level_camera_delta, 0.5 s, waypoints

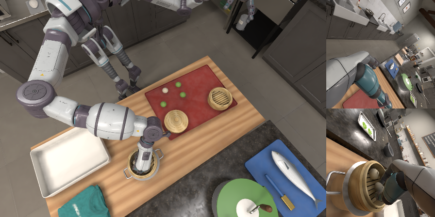R -133 863 61, -49 87 -2, -1 -3 -100, 14, tips 22 34 153, 23 82 154, 9 55 79. L 381 566 761, -28 32 -91, -94 -29 19, 119, tips 21 14 152, 30 -130 154, 6 -130 154. Base. Camera 996, 0 92 38, 100 0 0

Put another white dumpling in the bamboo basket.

R500501500499500501486t501507499i501494499m500500500 L500500500500501500500t500500500 B500500500
